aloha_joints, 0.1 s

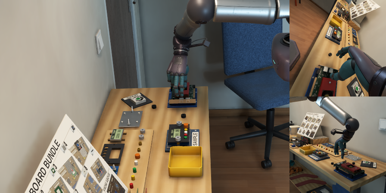R joints -11 82 -59 89 -83 -93 24, 496 -105 914, 0 0 -100, 18 98 0, 68, tips 15 5 125, 24 88 126, 6 88 125, -10 40 66, -22 39 59. Torso joints 837. Base. Camera 334 1633 1756, 16 -88 -44, -99 -14 -8
[-0.200, 1.440, -1.034, 1.554, -1.451, -1.630, 0.413, 0.71, 0.015, 0.005, 0.125, 0.024, 0.088, 0.126, 0.006, 0.088, 0.125, -0.010, 0.040, 0.066, -0.022, 0.039, 0.059, 0.837, 0.000, 0.000, 0.000]

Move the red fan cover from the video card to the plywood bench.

[-0.118, 1.395, -1.004, 1.688, -1.220, -1.463, 0.701, 0.71, 0.015, 0.005, 0.125, 0.023, 0.089, 0.126, 0.006, 0.088, 0.125, -0.010, 0.040, 0.066, -0.021, 0.039, 0.059, 0.836, 0.000, 0.000, 0.000]
